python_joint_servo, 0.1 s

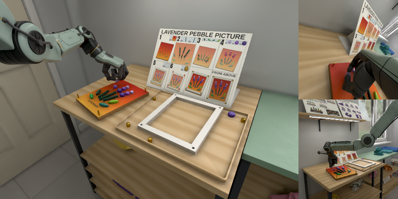R joints -19 33 55 -37 -84 87, 708 92 48, 0 0 -100, 42 -91 0, 4, tips 23 38 129, 25 69 131, 8 53 78, -13 50 69. Torso joints 716. Base. Camera 50 -395 416, 77 37 -52, 40 -91 -6
arm.servo_j([-0.337, 0.571, 0.957, -0.647, -1.475, 1.522])
arm.gripper.move(0.004)
arm.move_thumb(0.023, 0.038, 0.129)
arm.move_index(0.025, 0.069, 0.131)
arm.move_middle(0.008, 0.053, 0.078)
arm.move_ring(-0.013, 0.050, 0.069)
torso.move(0.716)
base.move(0.000, 0.000, 0.000)

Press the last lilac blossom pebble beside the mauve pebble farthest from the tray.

arm.servo_j([-0.337, 0.567, 0.945, -0.648, -1.462, 1.531])
arm.gripper.move(0.000)
arm.move_thumb(0.022, 0.042, 0.128)
arm.move_index(0.024, 0.066, 0.129)
